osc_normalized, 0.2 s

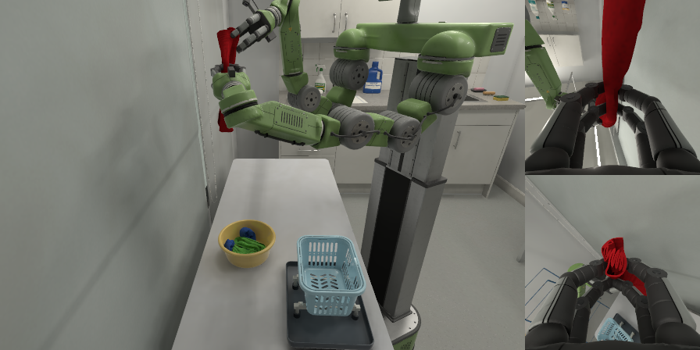R 587 -75 766, 84 41 -35, 21 -85 -48, 3, tips 18 -8 146, 18 11 146, -18 4 147, -18 -5 147. L 634 -44 687, -20 -97 14, 98 -21 0, 0, tips 18 5 148, 18 -10 148, -18 -10 147, -18 7 148. Base. Camera 904 804 821, -36 -82 -45, -91 41 -2

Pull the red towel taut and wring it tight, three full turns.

[0.000, 0.000, 0.000, 0.000, 0.000, 0.000, 1.00, 0.000, 0.000, 0.000, 0.000, 0.000, 0.000, 0.000, 0.000, 0.000, 0.000, 0.000, 0.000, 0.022, 0.055, -0.055, 0.000, 0.000, 0.000, 1.00, 0.000, 0.000, 0.000, 0.000, 0.000, 0.000, 0.000, 0.000, 0.000, 0.000, 0.000, 0.000, 0.000, 0.000, 0.000]
